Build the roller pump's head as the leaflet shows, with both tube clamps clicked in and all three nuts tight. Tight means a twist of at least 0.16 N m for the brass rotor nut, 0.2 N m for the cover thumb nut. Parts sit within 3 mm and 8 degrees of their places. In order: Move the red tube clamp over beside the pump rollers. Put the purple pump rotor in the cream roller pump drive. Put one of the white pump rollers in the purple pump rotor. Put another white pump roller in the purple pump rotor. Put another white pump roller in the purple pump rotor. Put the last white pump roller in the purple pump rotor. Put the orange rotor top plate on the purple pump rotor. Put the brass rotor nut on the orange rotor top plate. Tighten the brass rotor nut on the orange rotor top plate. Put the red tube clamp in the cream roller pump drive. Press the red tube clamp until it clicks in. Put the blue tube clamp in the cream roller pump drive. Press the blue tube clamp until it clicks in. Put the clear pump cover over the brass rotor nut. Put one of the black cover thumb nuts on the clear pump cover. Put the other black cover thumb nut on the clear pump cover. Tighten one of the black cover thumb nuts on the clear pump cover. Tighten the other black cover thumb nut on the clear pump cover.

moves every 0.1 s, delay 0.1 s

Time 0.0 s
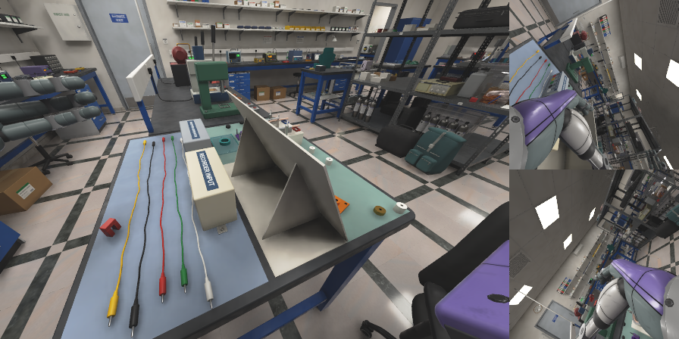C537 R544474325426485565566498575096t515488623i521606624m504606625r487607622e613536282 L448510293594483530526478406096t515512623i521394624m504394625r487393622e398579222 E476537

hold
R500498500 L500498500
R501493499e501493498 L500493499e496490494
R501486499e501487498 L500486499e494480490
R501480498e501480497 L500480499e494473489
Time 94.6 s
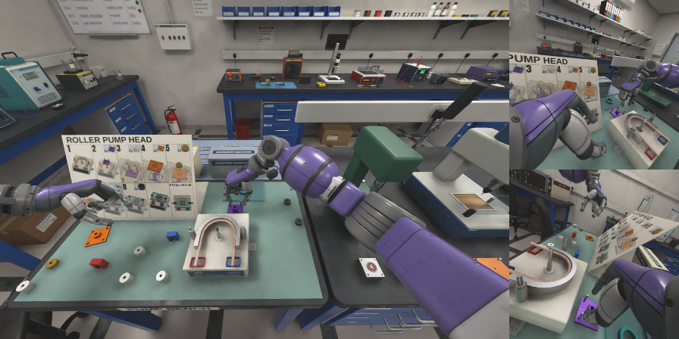C541 R484617341496598482400498509018t515524624i515570626m507544575r490540566e559573292 L413591312568571482474500403025t515481624i515425626m506456574r490460566e376554225 E500541

R493520509504495498500
R499513504
hold
hold
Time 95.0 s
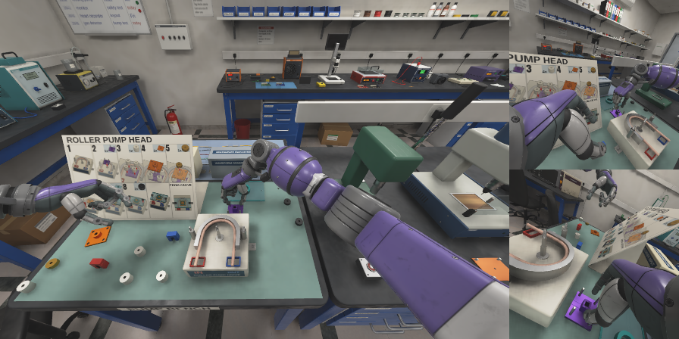C541 R482624345500599486400500502018t515524624i515570626m507544575r490540566e548570295 L413591312568571482474500403025t515481624i515425626m506456574r490460566e376554225 E500541

R500500500
R500501500 L501500500
R499507499 L508500500
R499514497t501503500i500497500 L518500500
R499516497t501506500i500494500 L528500499
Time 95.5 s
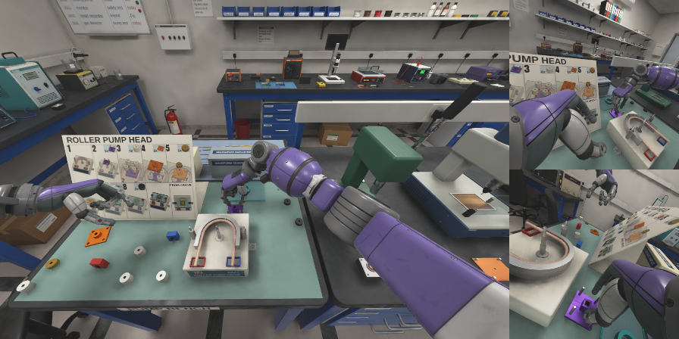C541 R482625345499599486400500503018t515524624i515570626m507544575r490540566e548571294 L416591312568571482474500403025t515481624i515425626m506456574r490460566e376555225 E500541

R500514499t500506500 L536500499
R500508500t500505500i500494500 L538500500
Rt499504500i500494500 L537499500e497489506
Rt500504500i500494500 L531499500
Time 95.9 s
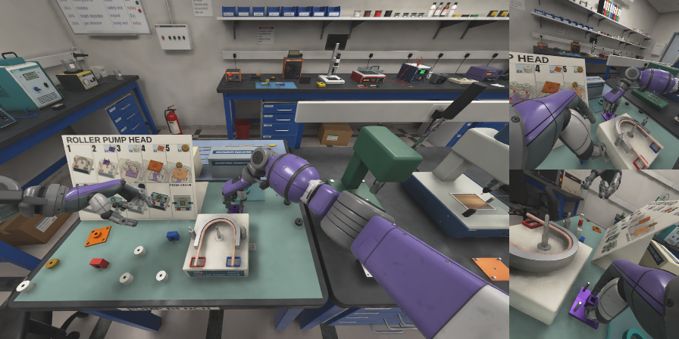C541 R482630344500599486400500503008t515530624i515563626m507544575r490540566e547573293 L430591312568571482474500403025t515481624i515425626m506456574r490460566e375554225 E500541

Rt500504500i501494500 L523500499
Rt500502499i500496499 L512500500500499500500
Rt500506498i501493497m500500498r500500499
Rt501511497i502489496m500500497r500500497
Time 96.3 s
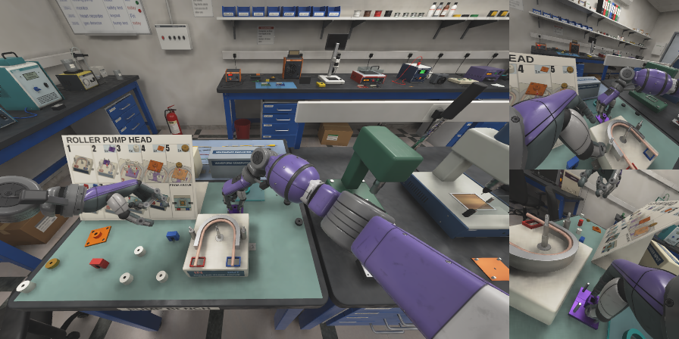C541 R482630344500599486400500503006t515531625i515560626m507544575r490540566e547573293 L438591312568571482475500403025t515481624i515425626m506456574r490460566e374549228 E500541

Rt501513496i502489496
Rm500500497r500500497
Ri502489496m500500497r500500497
Ri502488496m500500497
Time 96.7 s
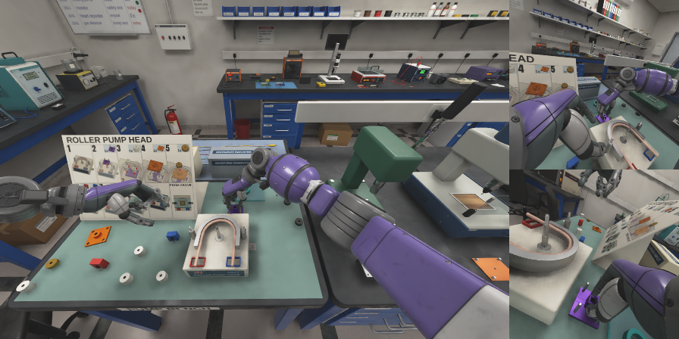C541 R482630344500599486400500503004t515532624i516559625m507544571r490540562e547573293 L438591312568571482475500403025t515481624i515425626m506456574r490460566e374549228 E500541

R500498500t502511497m500500497r500500497
R500489500
R500477500m500500497r500501497
R502464500
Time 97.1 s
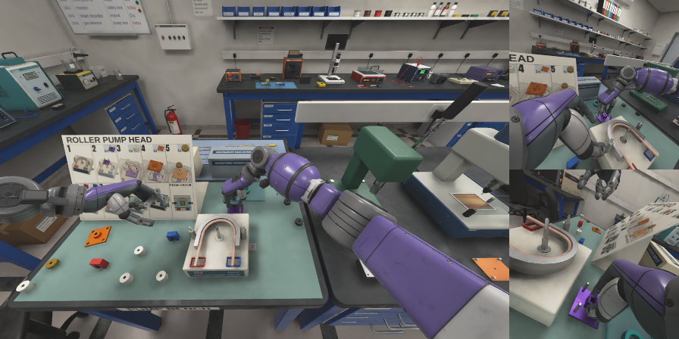C541 R482626344500599486400500503004t515532624i516559625m507544567r490541559e549572294 L438591312568571482475500403025t515481624i515425626m506456574r490460566e374549228 E500541

R505456498m500500497r500501498
R513454493499502500500
R522456488499505500500m500500497r500501499e539492500
R533468482499510500500e550498492
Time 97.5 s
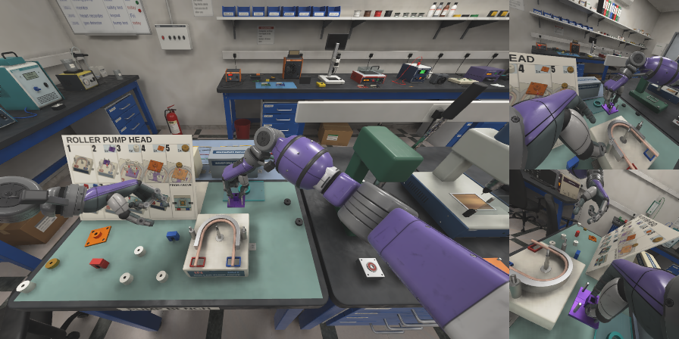C541 R485609342499599486400500505004t515532624i516559625m507544565r490542557e555569295 L438591312568571482475500403025t515481624i515425626m506456574r490460566e375549228 E500541

R541478478500513500500
R546485476500514500500
R546491476499513500500
R546492475499513500500
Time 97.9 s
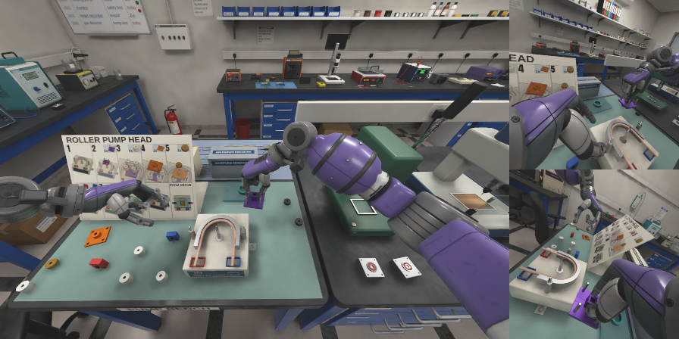C541 R502600333497599487403500523004t515532624i516559625m507544563r490542557e577569289 L438591312568571482475500403025t515481624i515425626m506456574r490460566e374549228 E500541

R547492475499513500500
R547493475499513500500
R546493476499513500500
R546492476499513500500
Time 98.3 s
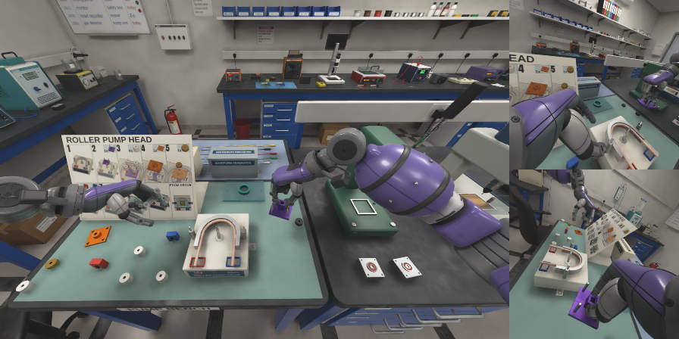C541 R521597323495599488409500541004t515532624i516559625m507544563r490542557e597569275 L438591312568571482475500403025t515481624i515425626m506456574r490460566e374549228 E500541

R547492475500513500500
R546493475500513500500e539470452
R547492475499513500500
R546492476499513500500
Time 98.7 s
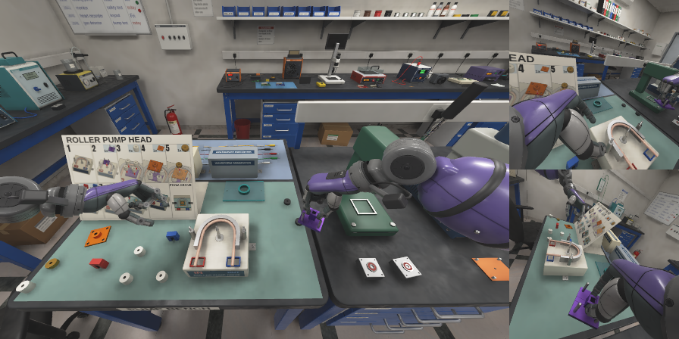C541 R540594312492599489418500558004t515532624i516559625m507544563r490542557e614560256 L438591312568571482475500403025t515481624i515425626m506456574r490460566e374550228 E500541

R542493477499512500500
R535494481500510500500
R526495487500507500500
R515497493
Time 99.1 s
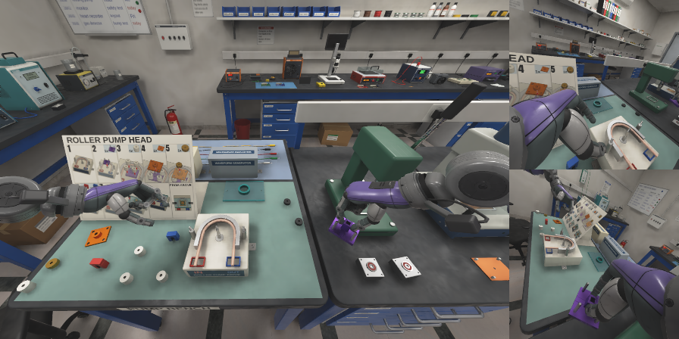C541 R556591304490599491429500570004t515532624i516559625m507544563r490542557e625540236 L438591312568571482475500403025t515481624i515425626m506456574r490460566e374549228 E500541

R506499498
hold
hold
hold
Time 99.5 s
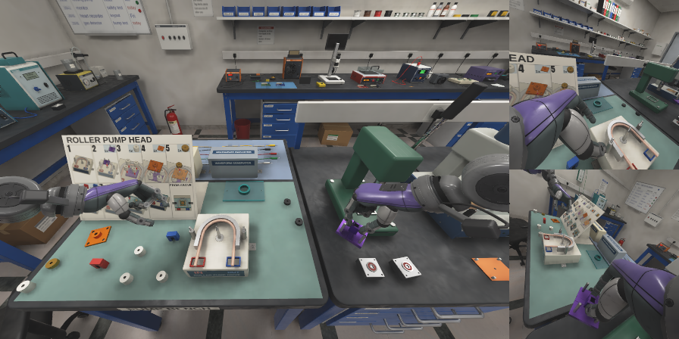C541 R559591302490599490430500571004t515532624i516559625m507544563r490542557e625534232 L438591312568571482475500403025t515481624i515425626m506456574r490460566e374549228 E500541

B495504500
B487511500
B476519500
Rt503512497i501489497m500501500r500501499 B468525500
B462530500
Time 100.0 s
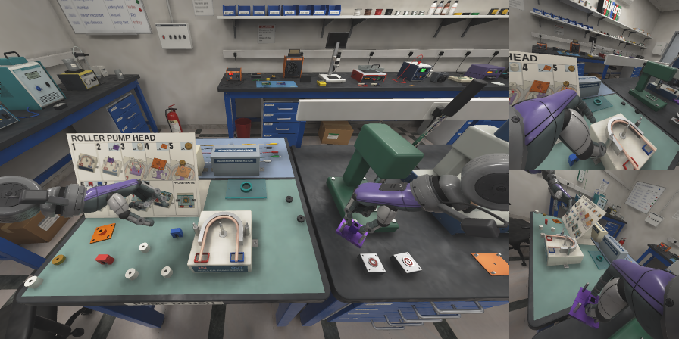C541 R559591302490599490430500571004t515532624i516559625m507544563r490542557e625534231 L438591312568571482475500403025t515481624i515425626m506456574r490460566e374549227 E500541

B460533501
B461532501
B464529500
Rt500510497i502487496 B471523500
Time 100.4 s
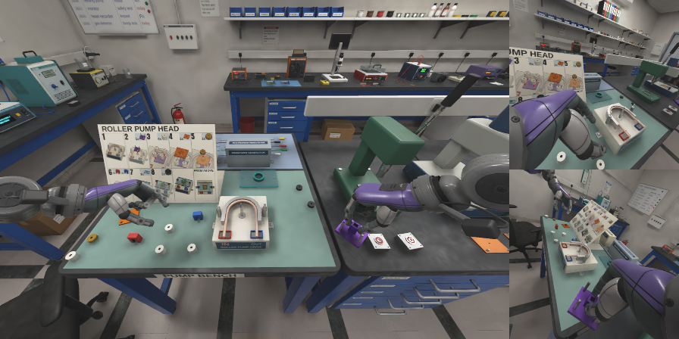C541 R559591303490599490430500571004t517533624i515560626m507545563r490543556e624534230 L438591312568571482475500403025t515481624i515425626m506456574r490460566e373549226 E500541

B480516500
B490508500
hold
hold
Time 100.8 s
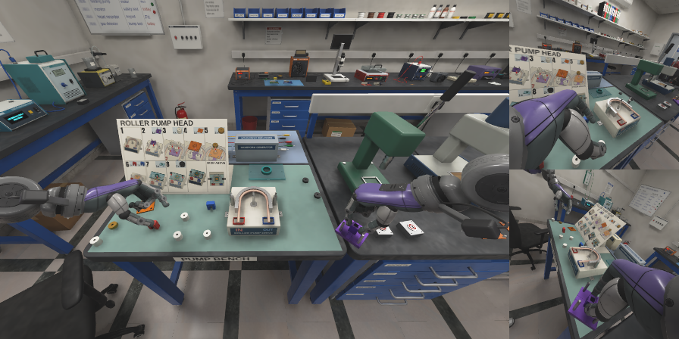C541 R559591303490599491430500571004t517533624i516560626m507545563r490543556e626534233 L438591312568571482475500403025t515481624i515425626m506456574r490460566e375549229 E500541

hold
hold
hold
hold
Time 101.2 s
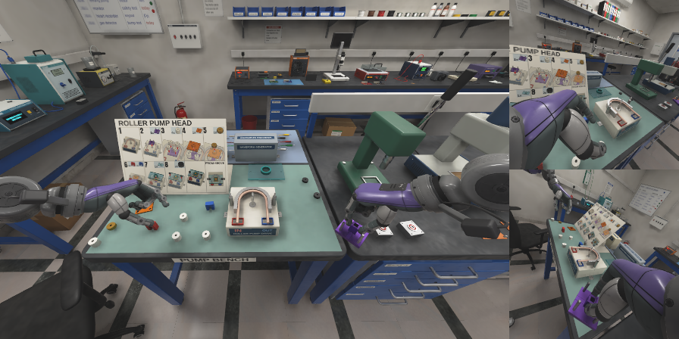C541 R559591303490599490430500571005t516533624i516560626m507545563r490543556e625534232 L438591312568571482475500403025t515481624i515425626m506456574r490460566e374549228 E500541

hold
R491501506500504500500t499511497
R480501512500508500500
R468502519500512500500
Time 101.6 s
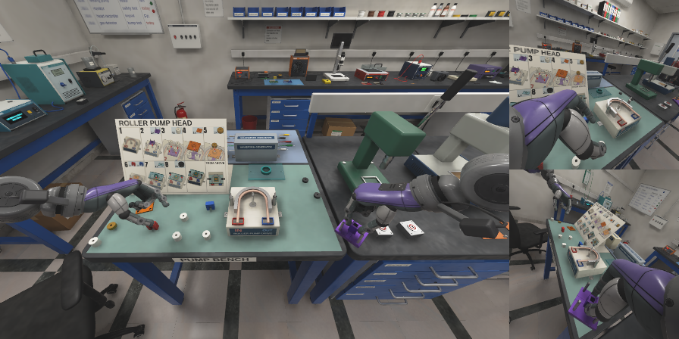C541 R558591303490599491431500572005t516533624i516560626m507545563r490543556e625536233 L438591312568571482475500403025t515481624i515425626m506456574r490460566e374549228 E500541

R462502525500514500500
R458502527500516500500
R456501528501517500500
R455501528501518500500
